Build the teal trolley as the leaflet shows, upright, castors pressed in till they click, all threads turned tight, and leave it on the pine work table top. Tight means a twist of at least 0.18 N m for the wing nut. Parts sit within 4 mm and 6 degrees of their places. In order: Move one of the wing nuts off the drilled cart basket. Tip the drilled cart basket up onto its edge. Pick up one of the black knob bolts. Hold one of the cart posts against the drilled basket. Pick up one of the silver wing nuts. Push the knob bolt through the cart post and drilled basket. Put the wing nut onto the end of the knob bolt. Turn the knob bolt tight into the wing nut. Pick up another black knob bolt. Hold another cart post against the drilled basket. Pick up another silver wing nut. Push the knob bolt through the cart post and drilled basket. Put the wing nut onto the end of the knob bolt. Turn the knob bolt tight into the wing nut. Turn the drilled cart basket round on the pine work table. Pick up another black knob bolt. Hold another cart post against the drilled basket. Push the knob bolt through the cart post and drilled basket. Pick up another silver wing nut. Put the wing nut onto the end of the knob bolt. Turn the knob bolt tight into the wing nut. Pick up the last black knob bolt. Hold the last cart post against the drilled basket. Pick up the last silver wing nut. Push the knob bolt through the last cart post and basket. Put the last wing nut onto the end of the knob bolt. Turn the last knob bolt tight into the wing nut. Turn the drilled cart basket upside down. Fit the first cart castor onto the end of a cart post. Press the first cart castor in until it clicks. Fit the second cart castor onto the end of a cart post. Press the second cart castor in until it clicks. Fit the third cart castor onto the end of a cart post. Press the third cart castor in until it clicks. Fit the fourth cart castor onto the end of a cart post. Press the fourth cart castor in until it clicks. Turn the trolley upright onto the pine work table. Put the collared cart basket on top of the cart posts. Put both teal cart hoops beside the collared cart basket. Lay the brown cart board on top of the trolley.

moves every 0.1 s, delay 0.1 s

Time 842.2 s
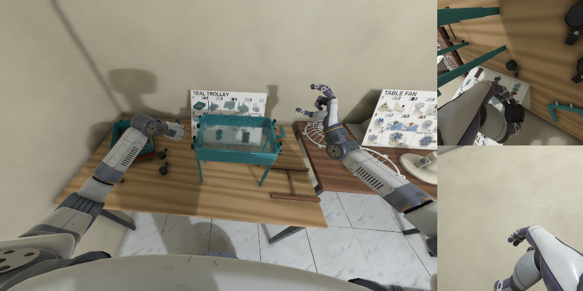C550 R587578374435504576547424545079t515500624i524593625m506594626r490540566l478539560e628591250 L446623384485539591422439513034t515478624i525430625m505428625r490457556l478458551e399611278 E505549

R518506508487503511500 L508466519518499506500
R517508504487502511500 L509466517518499506500
R516508500487501511500e504496492 L510466514517499506500
R515508498487500511500 L511466512516500506500
R514507495487498512500 L513464511517501506500
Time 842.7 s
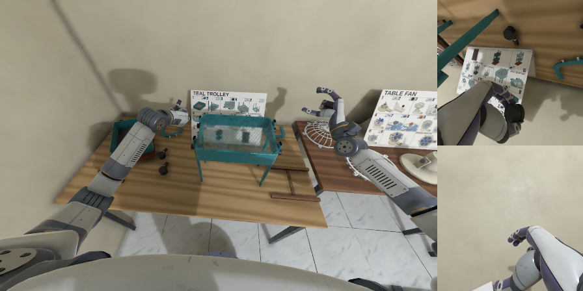C550 R596582376436509576561446558079t515500624i524593625m506594626r490540566l478539560e629591248 L450606393481509598428431492034t515478624i525430625m505428625r490457556l478458551e404612281 E505549

R511507492487497512500 L513465509517501506500
R509505488488497511500 L515464507516501506500e512502507
R506503485488496510500 L516463505516502506500e513502508
R505501482488495511500 L517463503517502506500
R503499481489494511500e504496481 L518465501516503507500
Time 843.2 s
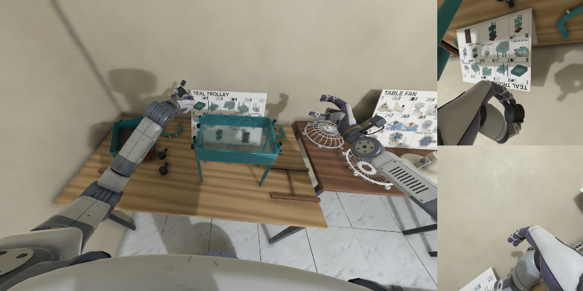C550 R600585370429512569565476572079t515500624i524593625m506594626r490540566l478539560e634584241 L458584397484477596436428472034t515478624i525430625m505428625r490457556l478458551e409612285 E505549

R501496479490493510500e497514479 L518467500515503507500
R499496478491493509500e495516480 L518470498514503506500
R498493476491492508500 L519470496514504506500
R496490472491490509500 L521467494515505507500
R494489468491489509500 L522467492515506508500
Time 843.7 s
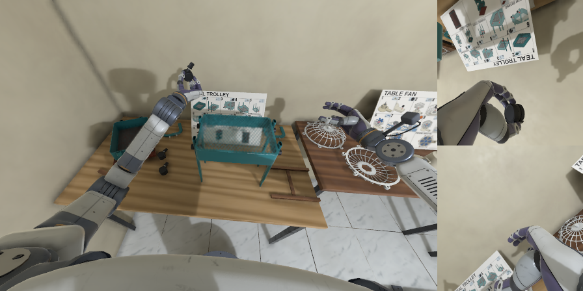C550 R599582356417509555555504583079t515500624i524593625m506594626r490540566l478539560e634586227 L470564395496447585443431455034t515478624i525430625m505428625r490457556l478458551e413610290 E505549

R492488465491488508500 L524466491515506508500
R491487464492487508500 L524468489515506509500
R490487462492486507500 L525471488515507509500
R490487459493485506500 L525473487514507509500t503465487i496519494
R489487457493485505500 L525474485513507509500e499490509
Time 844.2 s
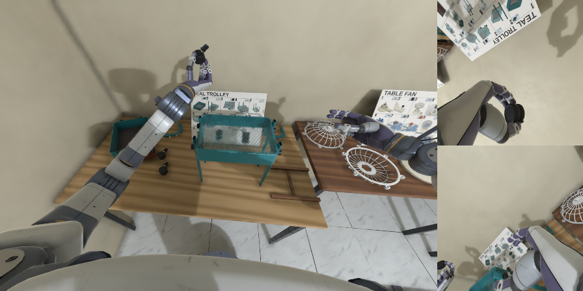C550 R595576337406504535535523591079t515500624i524593625m506594626r490540566l478539560e634584217 L483548389514429569447436444034t515478624i525430625m505428625r490457556l478458551e413606294 E505549

R490489457494485505500 L525475484513508509500
R491490458495485504500 L525477484513508509500
R494493470496489502500 L518484488509506507500
R498497488 L508494495504503503500
R499500498500498500500
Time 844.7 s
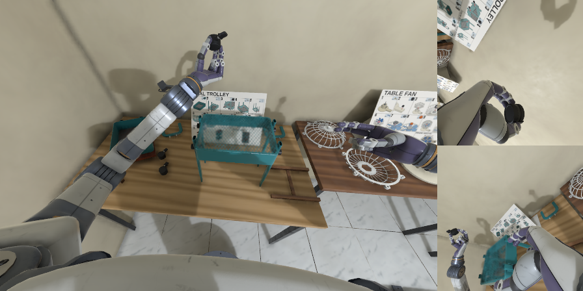C550 R590570316401501513512533594079t515500624i524593625m506594626r490540566l478539560e631588208 L495536381532420550449441438034t515478624i523430625m505428625r490457556l478458551e412599299 E505549

hold
hold
R500499496500499500500 L506495494503502503500
R498498490499497501500 L517488487508505507500
R498498490499497501500 L524484483511508509500
